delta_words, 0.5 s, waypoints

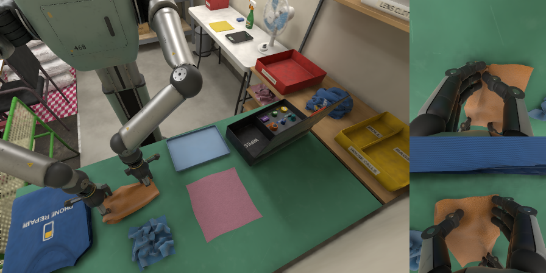R -417 801 237, 0 100 1, -49 -1 87, 52, tips 0 -36 145, 23 34 146, 0 34 147, -23 33 146. L -269 802 348, 0 100 0, 52 0 -85, 0, tips 0 17 143, 23 5 144, 0 0 146, -23 4 144. Base. Camera 820, 0 81 59, 100 0 0

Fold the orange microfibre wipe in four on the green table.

R left 1 down 2 tipaway 0 close 23t500507500i500491500m500492500r500492500 L down 3 away 1 tipaway 0t500493498i500500500m500505498r500499500 B500500500
